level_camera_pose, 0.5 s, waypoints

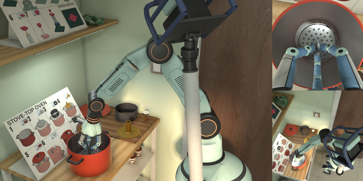R -224 797 1115, -20 98 9, 75 10 65, 17, tips 0 -16 146, 15 8 147, -15 8 147. Base. Camera 900, 0 42 91, 100 0 0
R444699529480598509575510565017t500500500i500500500m500500500 B500500500

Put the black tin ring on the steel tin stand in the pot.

R444683529480598509575510565037t500490500i508506500m492505499
